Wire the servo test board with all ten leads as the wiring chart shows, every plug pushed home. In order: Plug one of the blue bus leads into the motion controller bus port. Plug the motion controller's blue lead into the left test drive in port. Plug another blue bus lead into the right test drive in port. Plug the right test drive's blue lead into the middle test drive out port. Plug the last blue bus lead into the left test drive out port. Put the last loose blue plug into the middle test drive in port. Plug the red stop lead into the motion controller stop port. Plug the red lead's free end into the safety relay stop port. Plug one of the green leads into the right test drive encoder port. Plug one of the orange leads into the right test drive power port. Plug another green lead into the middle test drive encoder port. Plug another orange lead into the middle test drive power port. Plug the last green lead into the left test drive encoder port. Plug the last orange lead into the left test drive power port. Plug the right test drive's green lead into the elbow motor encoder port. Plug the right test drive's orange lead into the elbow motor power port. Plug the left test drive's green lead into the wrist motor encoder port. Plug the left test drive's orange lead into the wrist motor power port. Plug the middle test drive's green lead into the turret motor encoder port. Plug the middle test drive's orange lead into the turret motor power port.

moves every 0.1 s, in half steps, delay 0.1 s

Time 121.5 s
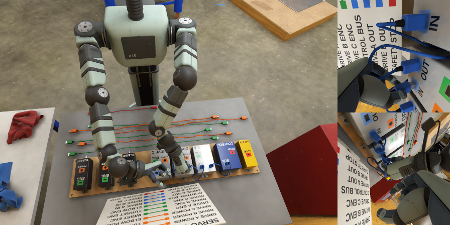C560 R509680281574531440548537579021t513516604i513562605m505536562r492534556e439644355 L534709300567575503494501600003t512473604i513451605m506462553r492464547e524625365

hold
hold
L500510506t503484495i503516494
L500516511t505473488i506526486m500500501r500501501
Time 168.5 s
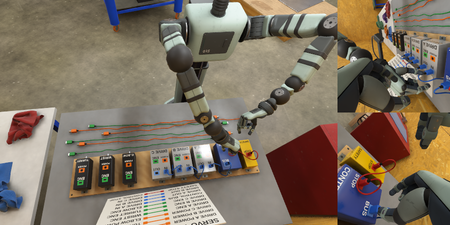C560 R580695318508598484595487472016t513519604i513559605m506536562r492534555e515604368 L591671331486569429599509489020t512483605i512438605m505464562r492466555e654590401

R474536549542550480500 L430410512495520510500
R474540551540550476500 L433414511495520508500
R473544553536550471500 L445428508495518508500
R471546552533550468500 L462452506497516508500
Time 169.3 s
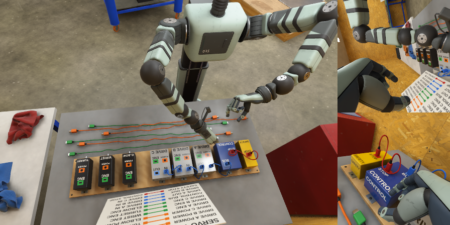C560 R571713340551584519544494410016t513520604i513559605m506536562r492534555e492622366 L571645334463563432592518466020t512483605i512438605m505464562r492466555e649583405

R487558528517538472500
R493556516510530477500
R498536505502518484500
R499516503500508494500
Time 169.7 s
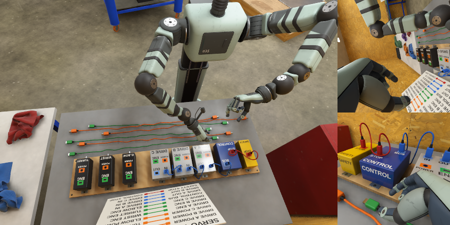C560 R568725346571569512516500401016t513520604i513559605m506536562r492534555e486641368 L571644334463563432592518466020t512483605i512438605m505464562r492466555e649583404

hold
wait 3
R501498502
L501500504
hold
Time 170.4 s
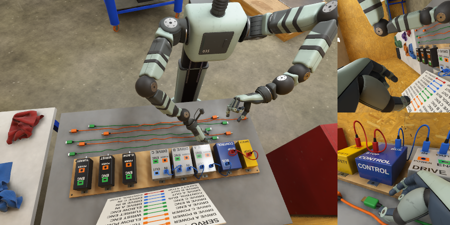C560 R568727346574567509513500401016t513520604i513559605m506536562r492534555e486644369 L571645334463563431592518466020t512483605i512438605m505464562r492466555e649583404

R501500502
hold
hold
R525506503
R547516506
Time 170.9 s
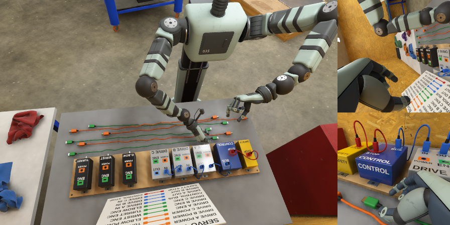C560 R568727346574567509513500401016t513520604i513559605m506536562r492534555e486644369 L571645334463563431592518466020t512483605i512438605m505464562r492466555e649583405

R545526506
R528528506
R512516504500500500500
R503504503
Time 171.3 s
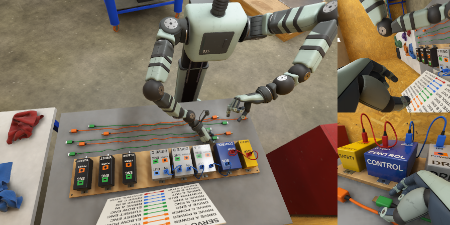C560 R576732346574567510513500401015t513520604i513559605m506536562r492534555e494650368 L571645334463563431592518466020t512483605i512438605m505464562r492466555e649583405

hold
hold
hold
Rt499504500i500496500
hold
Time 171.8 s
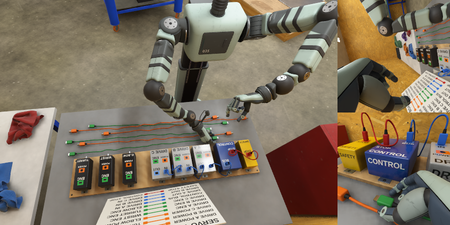C560 R577733346574567510513500401015t514520604i513559605m506536562r492534555e494650368 L571645334463563431592518466020t512483605i512438605m505464562r492466555e649583404

hold
Rt499504500i500496500
Rt498504500i500496500
Rt498505500i500496500
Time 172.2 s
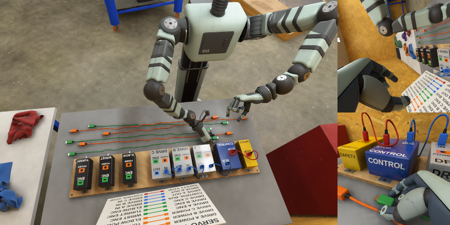C560 R577733347574567510513500401011t514522605i513555605m506536562r492534555e494650368 L571645335463563431592518466020t512483605i512438605m505464562r492466555e649583404

Rt498505500i500496500
Rt498506499i500496500
Rt498505499i500498500
Rt499510498i501493498m500500499r500500499
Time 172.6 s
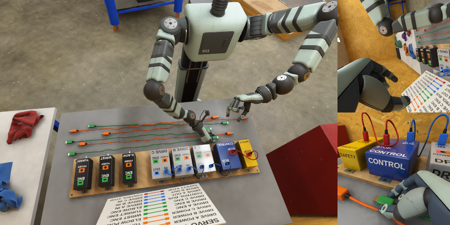C560 R577733347574567510513500401008t514523605i513551606m506536562r492534555e494650368 L571645334463563431592518466020t512483605i512438605m505464562r492466555e649583404

Rt499514496i502489496m500500497r500500497
Rt499515496i502488496
Rm500500497
Rm500500497r500500498
Rr500500498
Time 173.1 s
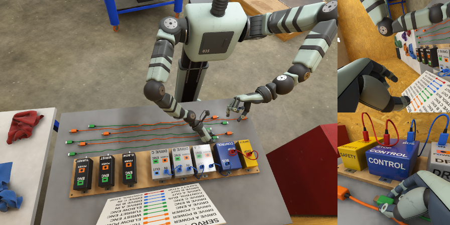C560 R577733347574567510513500401007t515524605i513550605m506537559r492534552e494650368 L571645334463563431592518466020t512483605i512438605m505464562r492466555e649583404

Rt499515496m500500497r500500498
hold
Rm500500497r500500498
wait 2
R489474498498496505500m500501498r500501498
R473448496496490512500e470442494
